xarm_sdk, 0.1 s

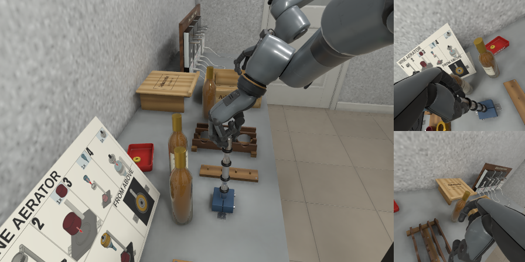R 411 -426 265, 23 12 -96, 44 -90 -1, 23, tips 17 19 108, 26 74 109, 6 44 75, -13 40 66. L 501 -115 231, -16 -1 -99, -97 -17 16, 9, tips 22 -34 123, 25 -60 125, 6 -58 124, -14 -43 57. Camera 586 443 616, -1 -84 -54, -100 1 1
right.set_servo_cartesian([411.2, -425.5, 265.5, -179.4, -15.3, 25.9])
right.set_gripper_position(207)
right.move_thumb(17.3, 18.7, 107.7)
right.move_index(26.4, 73.6, 109.3)
right.move_middle(5.6, 43.6, 74.6)
right.move_ring(-13.1, 40.2, 66.5)
left.set_servo_cartesian([500.8, -115.5, 230.8, 170.8, 1.3, -80.4])
left.set_gripper_position(78)
left.move_thumb(21.6, -33.6, 123.2)
left.move_index(24.7, -60.2, 124.6)
left.move_middle(5.6, -57.8, 124.5)
left.move_ring(-13.5, -42.7, 56.7)

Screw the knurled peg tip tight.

right.set_servo_cartesian([411.4, -424.9, 265.7, -179.4, -15.3, 26.0])
right.move_thumb(17.3, 18.7, 107.6)
right.move_index(26.2, 73.5, 109.3)
right.move_middle(5.6, 43.7, 74.7)
right.move_ring(-13.3, 40.0, 66.0)
left.set_servo_cartesian([501.4, -114.9, 230.7, 170.6, 0.9, -80.5])
left.set_gripper_position(0)
left.move_thumb(14.6, -51.6, 116.2)
left.move_index(24.2, -51.2, 121.1)
left.move_middle(5.6, -49.2, 120.4)
left.move_ring(-13.4, -42.3, 56.7)
